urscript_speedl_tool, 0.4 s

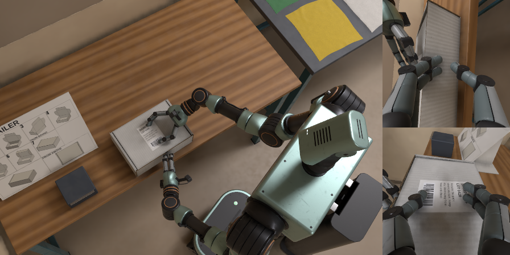R -49 1571 612, -77 46 -44, -57 -19 80, 65, tips 0 -44 146, 12 38 147, -12 39 146. L 13 1624 511, -2 40 91, 27 88 -38, 14, tips 0 16 145, 12 -15 147, -12 -15 146. Base. Camera 2476, 6 93 37, 100 -6 0

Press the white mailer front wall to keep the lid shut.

speedl(in_tool([0.008, 0.011, 0.008, 0.13, -0.04, 0.23]), a=5) # right
rq_move(132) # right
set_thumb([0.000, 0.013, 0.001]) # right
set_index([0.000, 0.000, 0.000]) # right
set_middle([0.000, 0.000, 0.000]) # right
speedl(in_tool([0.000, 0.000, 0.000, 0.00, 0.00, 0.00]), a=5) # left
rq_move(225) # left
set_thumb([0.000, 0.000, 0.000]) # left
set_index([0.000, 0.000, 0.000]) # left
set_middle([0.000, 0.000, 0.000]) # left
set_base([0.000, 0.000, 0.000])
